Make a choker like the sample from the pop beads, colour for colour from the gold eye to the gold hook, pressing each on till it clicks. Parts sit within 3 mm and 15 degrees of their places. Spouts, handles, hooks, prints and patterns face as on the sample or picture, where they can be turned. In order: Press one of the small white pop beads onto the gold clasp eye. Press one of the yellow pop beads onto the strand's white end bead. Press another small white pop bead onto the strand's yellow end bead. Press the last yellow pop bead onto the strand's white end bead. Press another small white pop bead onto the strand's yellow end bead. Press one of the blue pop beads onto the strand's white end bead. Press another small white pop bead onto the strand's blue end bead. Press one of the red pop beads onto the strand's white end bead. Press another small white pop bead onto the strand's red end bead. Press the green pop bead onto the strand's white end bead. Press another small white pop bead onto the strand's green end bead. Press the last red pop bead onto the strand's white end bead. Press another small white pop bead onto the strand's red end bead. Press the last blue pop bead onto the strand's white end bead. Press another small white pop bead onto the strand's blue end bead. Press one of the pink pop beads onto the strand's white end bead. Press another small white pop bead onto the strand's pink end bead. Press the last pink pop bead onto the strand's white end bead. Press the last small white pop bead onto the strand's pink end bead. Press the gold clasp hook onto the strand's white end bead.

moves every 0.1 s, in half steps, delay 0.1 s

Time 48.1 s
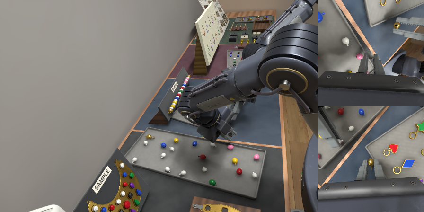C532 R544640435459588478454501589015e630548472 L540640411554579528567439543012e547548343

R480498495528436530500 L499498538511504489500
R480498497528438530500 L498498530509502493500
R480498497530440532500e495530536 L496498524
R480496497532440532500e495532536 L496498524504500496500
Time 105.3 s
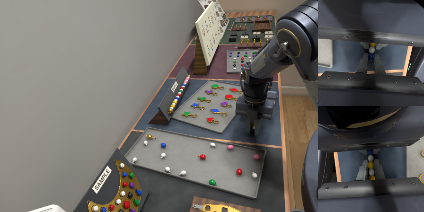C532 R565649429474583451412500547015e640562490 L561650422500600499588499453015e562542362

hold
hold
R493500481 L511498517
R497500488 L507498511
R498500494 L506498504
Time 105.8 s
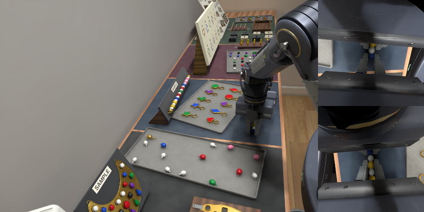C532 R565649429474583451412500548015e640562491 L561650422500600499588499453015e562542362

R500500498 L502498500
hold
R500500498 L500498498
hold
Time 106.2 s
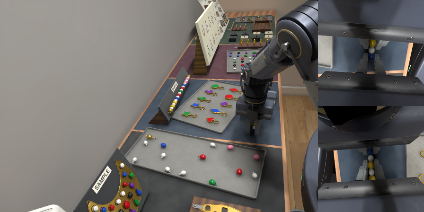C532 R565649430473582450412500547015e641563491 L561650422501600501588500452015e562542361

hold
L500498498500500500510
L500498498500500500507
hold
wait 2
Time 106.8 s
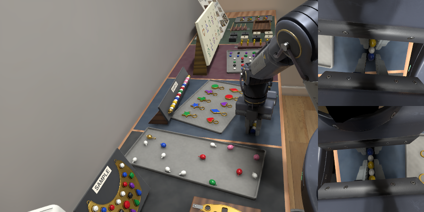C532 R565649430473582450412500547015e641563491 L561650422501600501588500452025e562542361

hold
L500494496
L500486494
L497472490
